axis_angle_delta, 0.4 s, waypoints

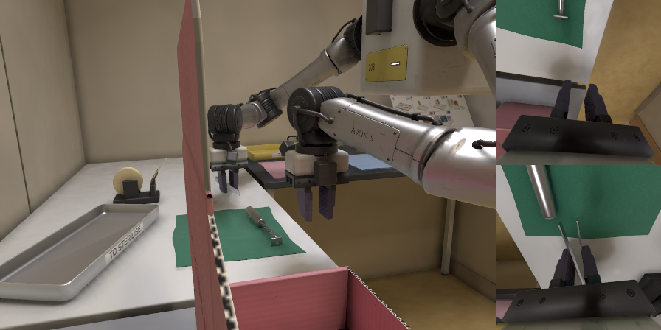R 457 -74 64, 0 0 -100, 96 28 0, 17. L 311 245 102, 0 0 -100, -99 -13 0, 26. Base. Camera 464 819 313, -7 -97 -21, -100 7 -3

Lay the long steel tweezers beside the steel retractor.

right position: -4.3 14.4 -0.6; rotation: -0.04 0.03 -1.00 4.0; gripper: 0.0
left position: 0.0 0.1 0.0
base: 0.0 0.0 0.0
